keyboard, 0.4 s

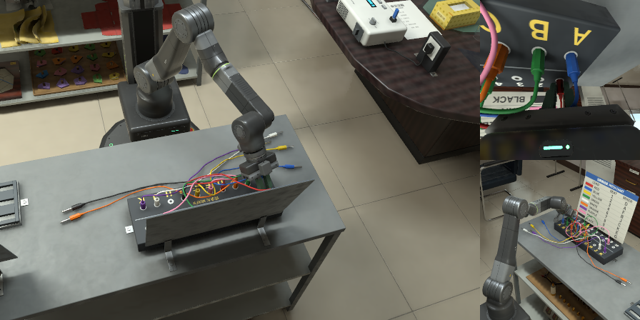R 223 1158 761, 37 77 -51, 81 -1 58, 14. Base. Camera 1232, 9 79 60, 99 -12 0

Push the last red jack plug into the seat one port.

> d1 r9 s2 x13
